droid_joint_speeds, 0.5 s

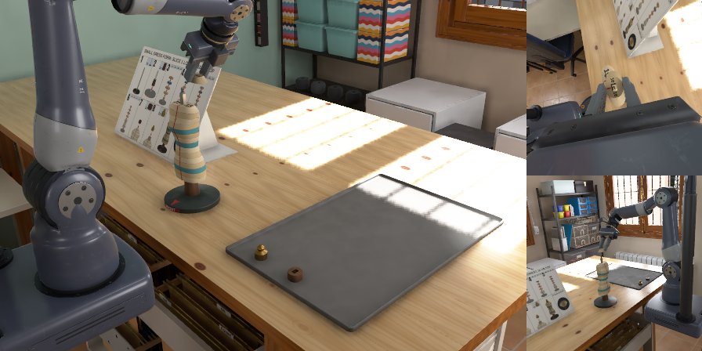R joints 1 14 86 40 84 -98, 442 137 329, 0 64 -77, 100 2 1, 32. Torso joints 589. Base. Camera -228 -888 647, 58 69 -43, 76 -65 -3

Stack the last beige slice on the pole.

[-0.17, -0.02, 0.08, 0.01, -0.07, 0.00, 0.75, 0.000, 0.000, 0.000, 0.000]
